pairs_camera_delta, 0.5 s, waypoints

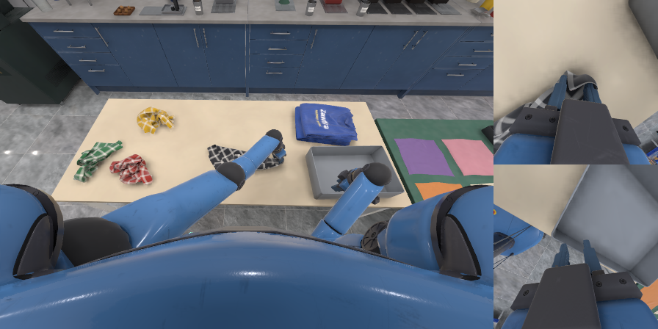R 405 92 731, 0 28 96, 71 -67 19, 30. L 178 -35 936, 26 38 89, 58 68 -46, 35. Base. Head 0 62. Camera 850, 0 -47 -88

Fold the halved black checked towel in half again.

R: position x=+0 y=+0 z=+0 | L: position x=-41 y=-42 z=-74 rotation rx=+0.1 ry=+0.0 rz=+0.0 | base forward=+0 left=+0 turn_left=+0.0
